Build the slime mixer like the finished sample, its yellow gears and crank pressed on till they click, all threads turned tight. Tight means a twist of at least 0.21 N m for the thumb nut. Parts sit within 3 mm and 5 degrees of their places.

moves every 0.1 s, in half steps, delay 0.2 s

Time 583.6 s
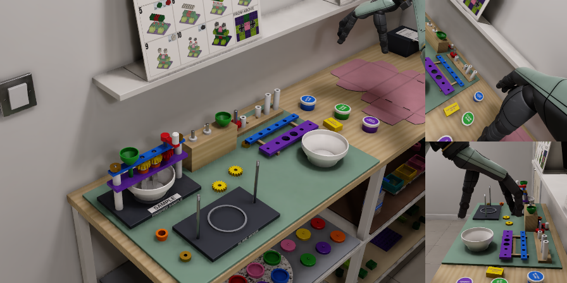C535 R620682649500600500413500549115t519487648i527625649m505626650r484626645e653666563

hold
R492500488
R481502470
R464504447
R452504429
R444506417
R443506415
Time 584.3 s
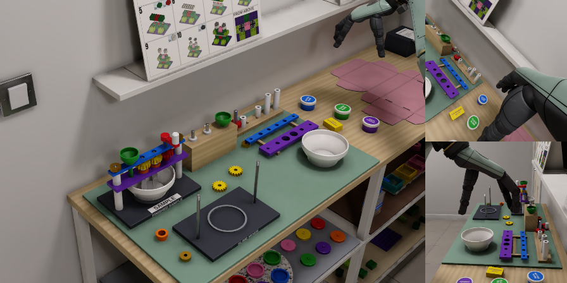C535 R613683639500600500413500550115t519487648i527625649m505626650r484626645e650672556

R443506415
R443506415
R443506415
R443504415
R443506415
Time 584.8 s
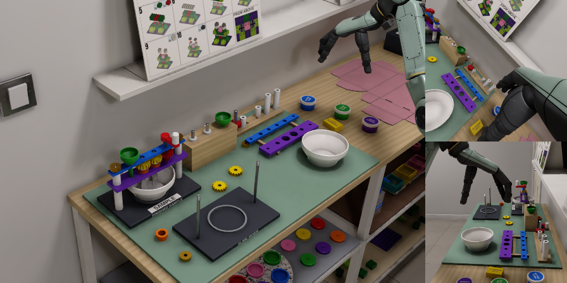C535 R597684615500600501413500550115t519487648i527625649m505626650r484626645e643683541

R443506415
R443506415
R443506415
R443506415
R443504415
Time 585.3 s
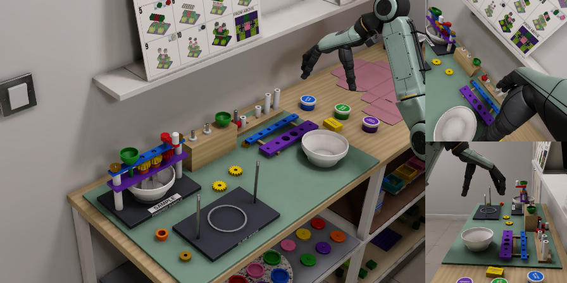C535 R582686592500600501413500550115t519487648i527625649m505626650r484626645e638689526

R444504417
R444506417
R443506415
R443506415
R444506417
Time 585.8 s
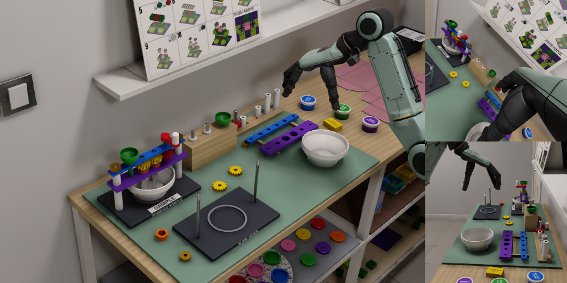C535 R566687568500600500413500550115t519487648i527625649m505626650r484626645e634692514

R448504422
R456504435
R468504454
R483502473
R494500490
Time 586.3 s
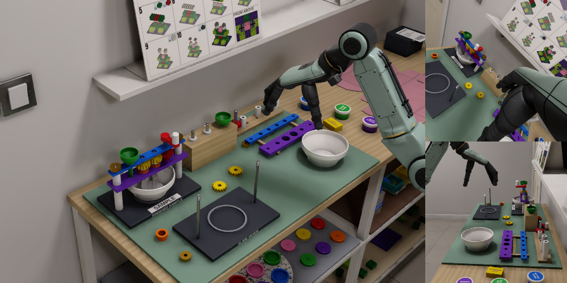C535 R553689549500600500413500550115t519487648i527625649m505626650r484626645e631693506

hold
hold
hold
B505500500
B516500500
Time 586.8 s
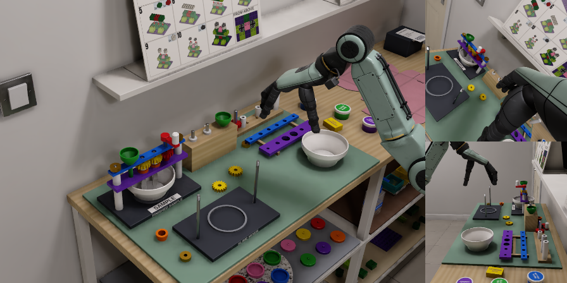C535 R553689548500600500413500550115t519487648i527625649m505626650r484626645e631693505

B527500500
B530500500
B522500500
hold
hold
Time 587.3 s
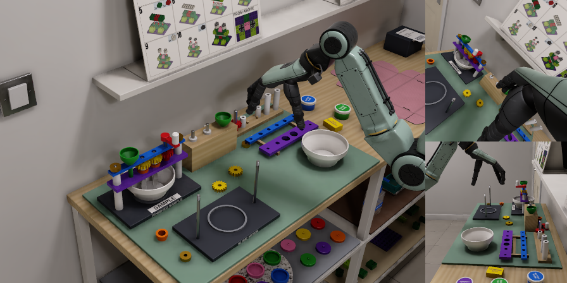C535 R541690555501600500413501549115t519487648i527625649m505626650r484626645e621693511

hold
hold
hold
hold
hold
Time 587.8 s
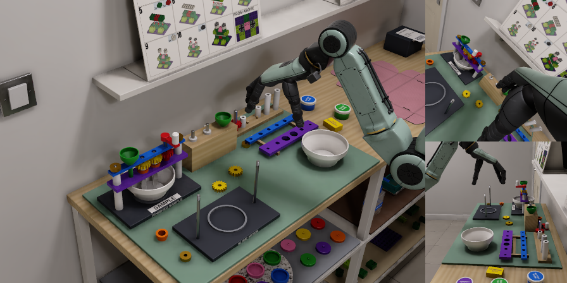C535 R542689554500600500413500549115t519487648i527625649m505626650r484626645e621694511

hold
hold
hold
R497506502
R498516501e500514500
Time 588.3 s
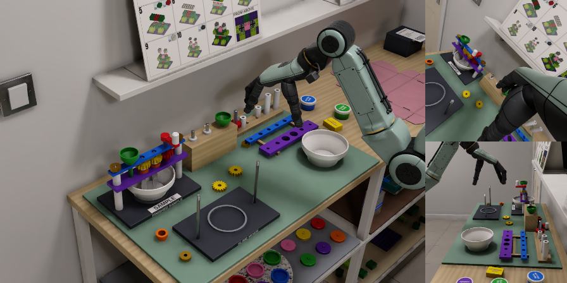C535 R543689554500600500413500549115t519487648i527625649m505626650r484626645e621693511

R502528499e498530501
R502534499e497538502
R500528500e497532502
R498516501
R500504500
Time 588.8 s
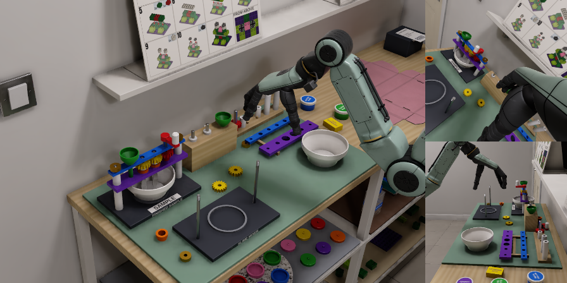C535 R542696554500600500413500549115t519487648i527625649m505626650r484626645e621701511

hold
hold
hold
hold
Rt500497499i500504498m500501499
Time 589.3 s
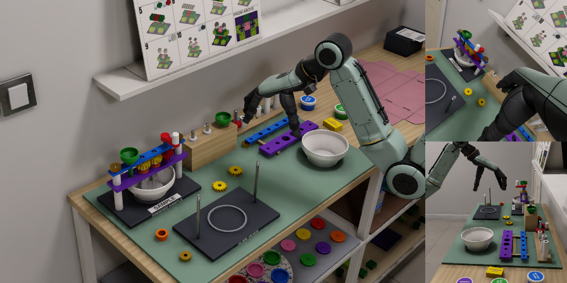C535 R542696554500600500413500549115t519487648i527625649m505626650r484626645e621701511

Rt500488495i500514493m500509495r500505498
Rt500478488i500523485m500515490r500514491
Rt500475483i500528478m500523482r500524483
Rt498481484i500519483m500521482r500524481
Rt500491490i500510489m500514488r500515487
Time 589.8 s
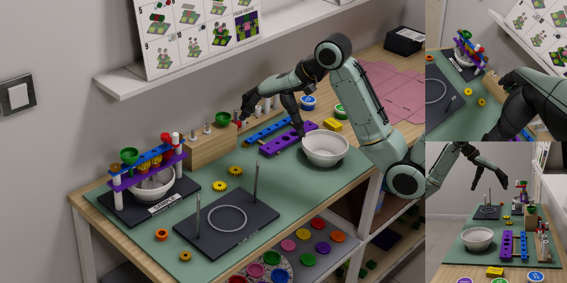C535 R542696554500600500413500549115t520466637i527645637m505641639r484640637e621701511

Rt500496494m500507494r500507492
Rr500503497
Rt500501500i500498502m500500501r500499501
R512506511t500505504i500494506m500495505r500494506
R528516522500502500500t500507508i500491508m500492508r500491509
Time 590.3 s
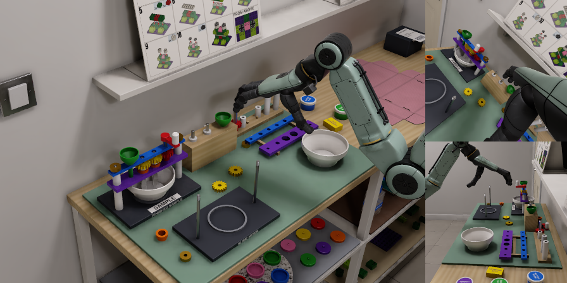C535 R542696554500600500413500549115t519457626i527655626m505655627r484656623e621701511

R547526536500504500500t500505506i500494505m500495505r500495505
R562534548500506500500t500503504i500494505m500495505r500495504
R571538555500506500500t500505504i500499500m500499500r500497502
R572538556500506500500t501513507i500493504m500495502
R572540556500506500500t500500501i500499501m500498502
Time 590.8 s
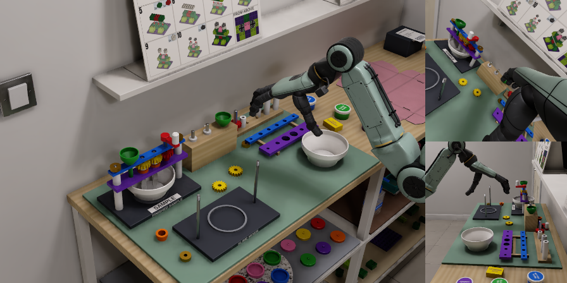C535 R556704565500600500415500553115t519464634i527645635m505647635r484646632e631703509

R572540556502506499500t500502501i500500501m500499500
R572540556502506499500t500514506i500492503m500495501
R572540556502506499500t500498499i500501500m500500501
R567542552502506499500t500504502i500496502m500498502
R558544546501506497500t500490495i500505498m500502501
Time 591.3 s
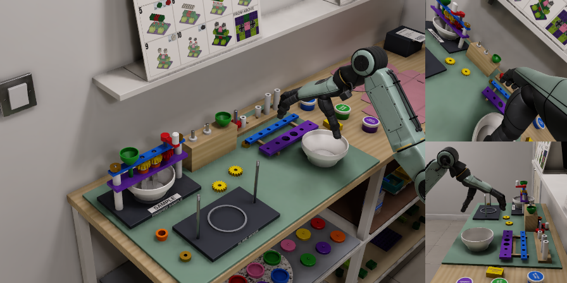C535 R576714580499600500418500557115t519477641i527639638m505643637r484645632e640705506

R538542530m500501500
R515538512502502499500
R501526502
R499510498
hold
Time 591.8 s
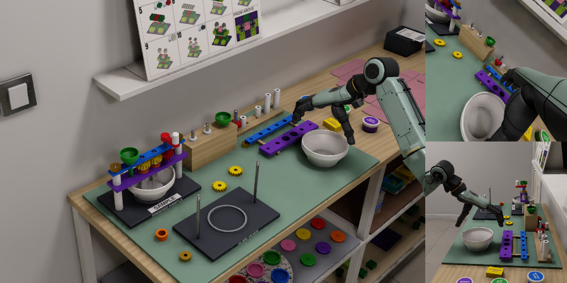C535 R584725587500600500420500559115t520468637i527644636m505645637r484645632e643705503

hold
R511504498t500501500m500499500
R520510494i500500501m500499501r500499501
R516524495
R506536498
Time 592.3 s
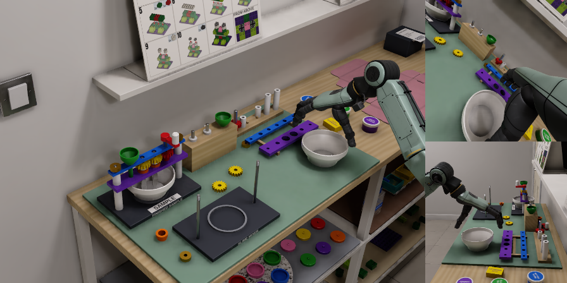C535 R586726586500600500419500559115t520469637i527644636m505644637r484645633e644705501

R500538500i500499500
R498532501
R500518500
hold
hold
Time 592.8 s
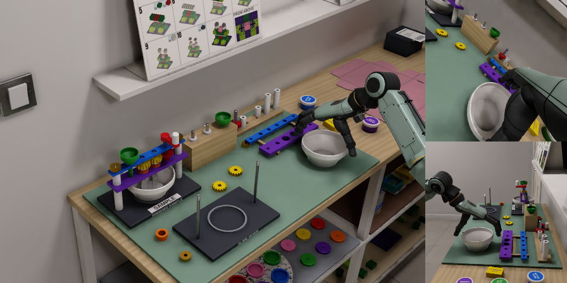C535 R587734586500600500420500559115t519469637i527643637m505644638r484644633e645706498

hold
Rt500502501i500499501m500498501r500499501
Rt500506503i500495504m500494504r500495504
Rt500509505i500492506m500491506r500492506
Rt500511506i500490507m500490507r500489507
Rt500508505i500489507m500489507r500489507
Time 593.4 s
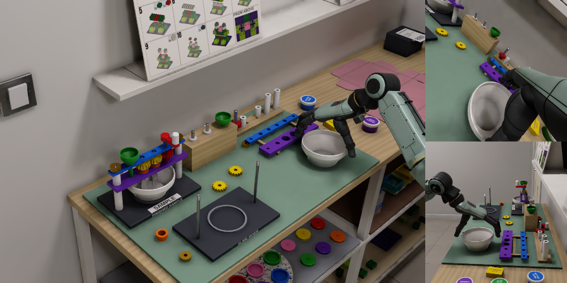C535 R587734586500600500420500559115t519474639i527639641m505638642r484640637e646706497

Ri500489506m500489505r500489506
Rt501500501i500498501m500500499r500495503
Rt500499498i500497500m500501498
Rt500506500i500496500m500501498
Rt500508501i500494501m500497500
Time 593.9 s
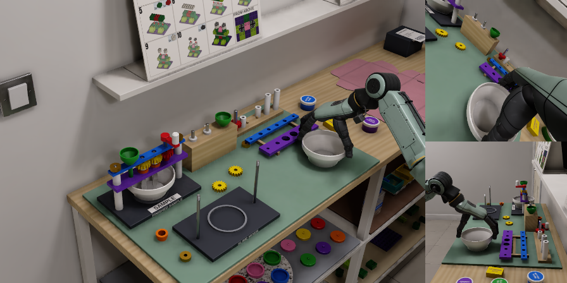C535 R587734586500600500420500559115t520478643i527632646m505631646r484627645e646706497

Rt500509503i500492504m500493503
Rt500509503i500491504r500497501
Rt499508502i500490504
hold
Rr500497501
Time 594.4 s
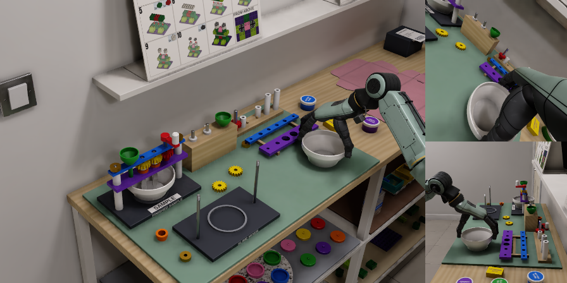C535 R587734586500600500420500559115t520482644i527632646m505631648r484626645e646706497

hold
R500496500
R496488498t497508501
R489472490
R477458479
R461450461
R444448446
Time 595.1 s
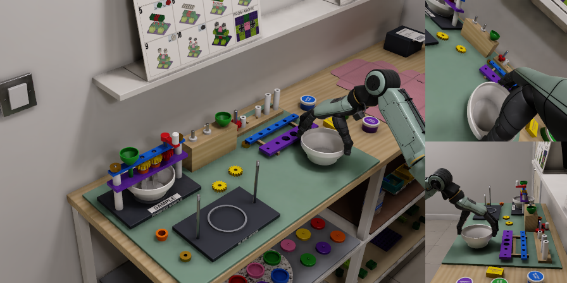C535 R585729584500600500420500559115t520482644i527632646m505631648r484625646e645706498

R438448440
R437450438498500501500
R437450438
R438448440
R438448440
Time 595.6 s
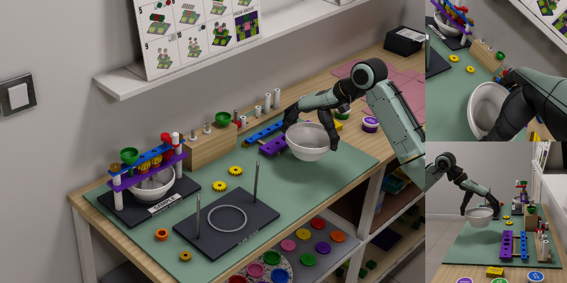C535 R568715568500600500420500560115t520482644i527632646m505631648r484625646e642705500

R437448438
R437448438
R437448438
R437450438
R437450438
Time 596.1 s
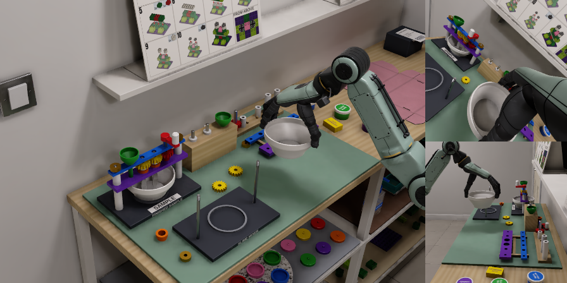C535 R551700551500600500420500560115t520482644i527632646m505631648r484625646e630704505

R437454438t497508502i499490503m501494501r501498501
R435458435
R434466433
R431476433
R431496433
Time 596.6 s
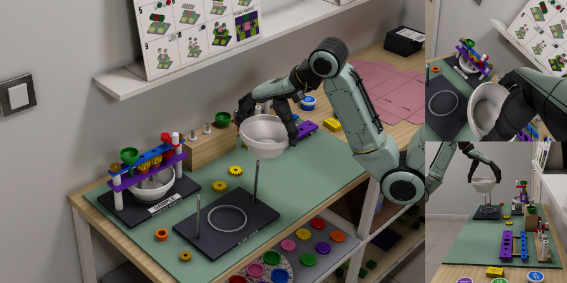C535 R533689533500600500420500560115t519482644i527631646m505631648r484626646e611699505

R434518433
R446548445
R457572459
R473588472
R484596482
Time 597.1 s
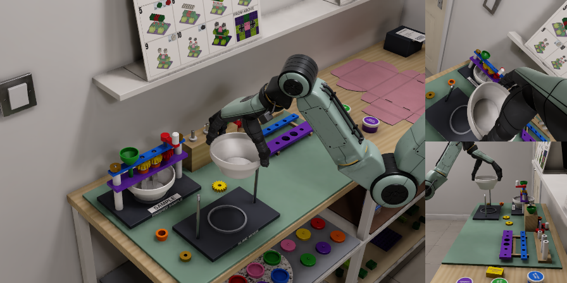C535 R517697517501600500420501560115t519482644i527632646m505631648r484626646e607697498

R492598491
R495592496
R499572498
R503548501
R501524502
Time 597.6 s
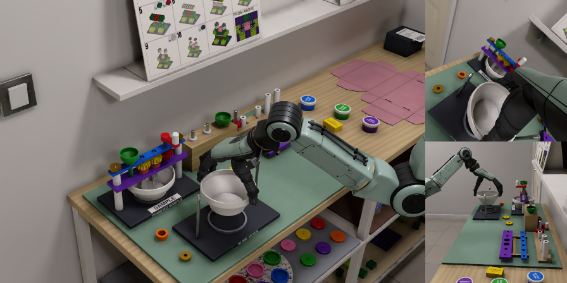C535 R514721514501600500420501560115t519482644i527632646m505631648r484626646e617701496

R501508502
hold
hold
R501512502502500499500
R502524503503500498500
R504526502t499508501r500497501
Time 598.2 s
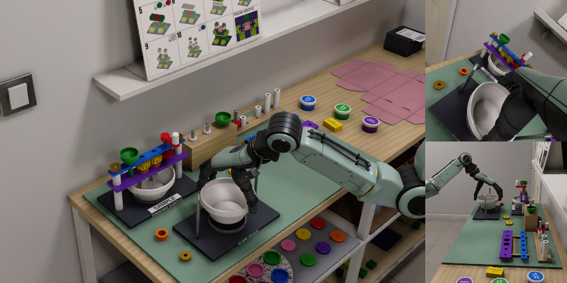C535 R514724514500600500420500560115t519482644i527632646m505631648r484626646e619702496

R503520501
R501516502
R500514500
R500508500
hold
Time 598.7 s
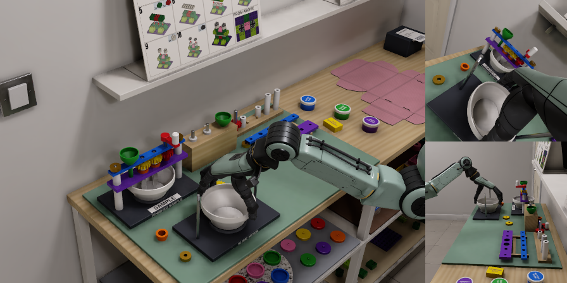C535 R514730515501600501420500560115t519482644i527632646m505631648r484626646e622702496

hold
Rt498504501i499495502m500497501r500498500
Rt499500500i500499500m500500501r500500501
Rt500499500i500501500m500501500r500501500
Rt500499499i500501499m500501499r500501499
Rr500501499
Rt500499499i500501499m500501498r500502499
Rt499496497i500505496m500505496r500505497
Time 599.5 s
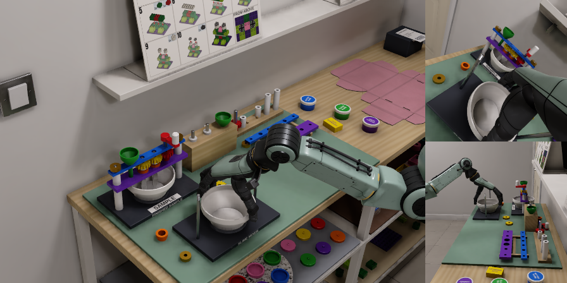C535 R514731515501600501420500560115t519480643i527634645m505633647r484627645e622702496

Rt500489494i500509493m500510493r500512492
Rt499489495m500509494r500510493
R500500500t499494497r500510493
Rt500499499i500501499m500502498r500506495
Rt501501500
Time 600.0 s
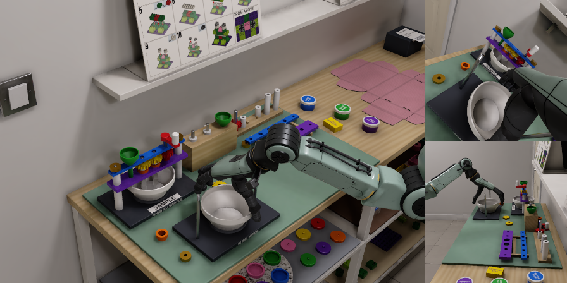C535 R514731515501600501420500560115t519469637i527643638m505642640r484639637e622702496

R500492500
R500476500r500501500
R500464500
R500460500
R500470500
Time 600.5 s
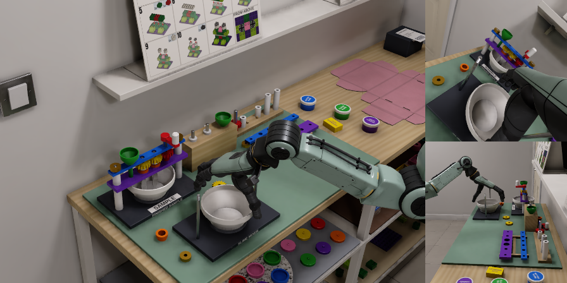C535 R514726515501600501420500560115t519470637i527642638m505643639r484643634e620702496

R500484500
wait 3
Ri500499501
Rt500503503i501496504m501497502r500490503
Rt502509506i502490508m502492506r500450503
Rt501514508i503485509m502486509r501414475
